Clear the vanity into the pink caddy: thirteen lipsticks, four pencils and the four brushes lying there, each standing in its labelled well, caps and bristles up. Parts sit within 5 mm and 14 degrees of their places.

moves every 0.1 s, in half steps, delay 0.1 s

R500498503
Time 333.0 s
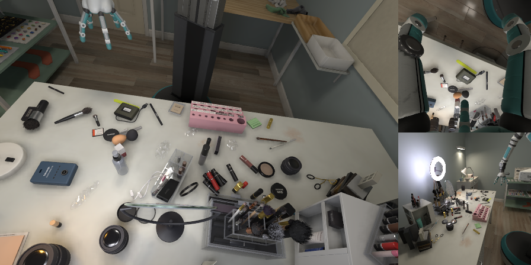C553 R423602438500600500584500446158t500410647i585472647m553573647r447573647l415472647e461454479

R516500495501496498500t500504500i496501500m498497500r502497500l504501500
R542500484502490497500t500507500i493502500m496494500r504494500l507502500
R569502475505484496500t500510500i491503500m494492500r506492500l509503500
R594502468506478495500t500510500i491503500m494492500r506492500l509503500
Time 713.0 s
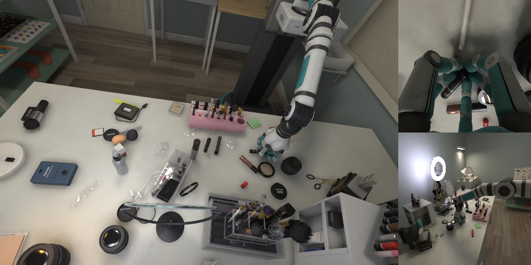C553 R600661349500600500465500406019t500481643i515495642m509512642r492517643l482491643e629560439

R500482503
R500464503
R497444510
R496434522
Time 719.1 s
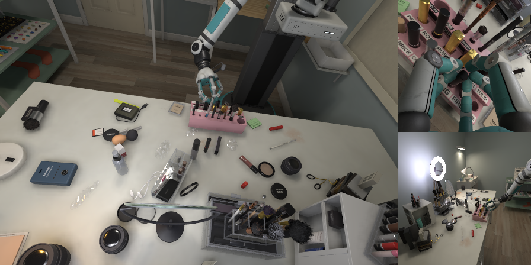C553 R539644403529548417406531486019t500481643i515495642m509512642r492517643l482491643e579536484

hold
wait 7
Rr500495498
Rt500497501i503499502m502503502r497498500l500503500
Rt500492503i509497504m506508504r493504502l493501502
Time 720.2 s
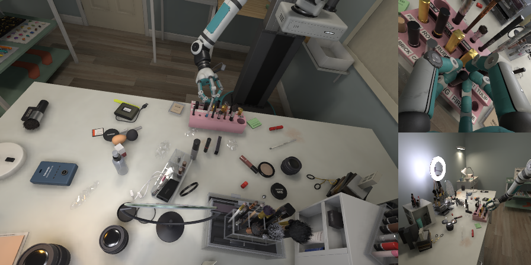C553 R539644403529548417406531486019t500481643i515495642m509512642r493517643l482491643e579536484

Rt500489503i513496504m508511504r491507503l489500503
Rm507510503r491507503l490500502
Rr493505502l493500502
Ri503499501r497502501l497500501
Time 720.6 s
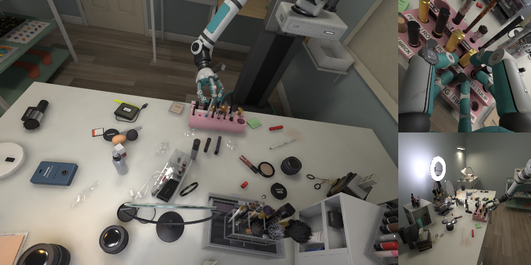C553 R539644403529548417406531486042t500470646i527491646m517523646r483524646l472491646e579536484

hold
hold
R498482516
R497466528
R510456530
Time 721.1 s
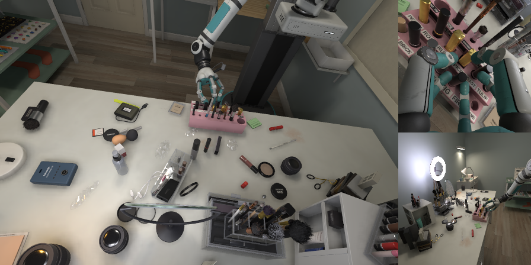C553 R538643404529548417406531486045t500470646i529491647m518525646r482525647l471491647e579534485

R530456523t500498500i502499500m501501500r500501500l499499500
R556458515505492506500
R580466513512480514500i501500500
R598480513522464524500
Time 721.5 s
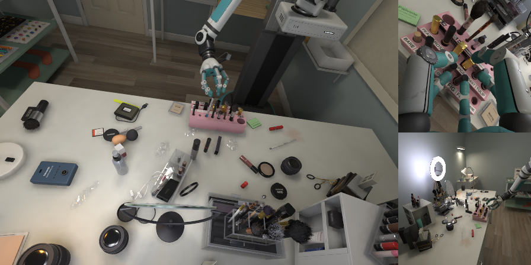C553 R544634409529550418406529484047t500468646i530490647m519525646r482526647l470490647e582522487

R608496516529450534500
R612508514532442537500
R614516511535440534500
R615520507535438534500
